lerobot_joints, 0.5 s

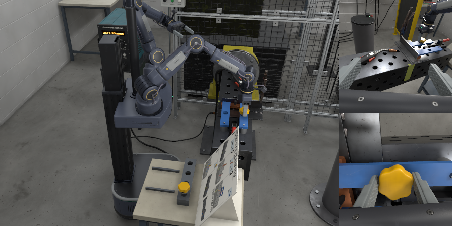R joints -32 62 -55 71 30 64 170, 588 -176 178, 1 0 -100, -8 -100 0, 53. L joints 32 -24 -34 123 48 85 64, 263 339 426, 76 -57 -30, -58 -81 6, 110. Torso joints 521. Base. Camera 277 -1718 1177, -5 83 -55, 100 5 -2
{"right_j1.pos": -32.4, "right_j2.pos": 62.2, "right_j3.pos": -55.1, "right_j4.pos": 70.6, "right_j5.pos": 29.7, "right_j6.pos": 64.5, "right_j7.pos": 169.6, "right_grip.pos": 48, "left_j1.pos": 32.1, "left_j2.pos": -24.1, "left_j3.pos": -34.2, "left_j4.pos": 122.9, "left_j5.pos": 48.4, "left_j6.pos": 84.9, "left_j7.pos": 64.5, "left_grip.pos": 100, "t1.pos": 520.5, "forward.pos": 0.0, "left.pos": 0.0, "turn_left.pos": 0.0}

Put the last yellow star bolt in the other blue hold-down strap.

{"right_j1.pos": -32.5, "right_j2.pos": 62.3, "right_j3.pos": -55.4, "right_j4.pos": 70.4, "right_j5.pos": 30.0, "right_j6.pos": 64.7, "right_j7.pos": 170.9, "right_grip.pos": 60, "left_j1.pos": 32.1, "left_j2.pos": -24.1, "left_j3.pos": -34.2, "left_j4.pos": 122.9, "left_j5.pos": 48.4, "left_j6.pos": 84.9, "left_j7.pos": 64.5, "left_grip.pos": 100, "t1.pos": 520.6, "forward.pos": 0.2, "left.pos": 0.1, "turn_left.pos": 0.0}
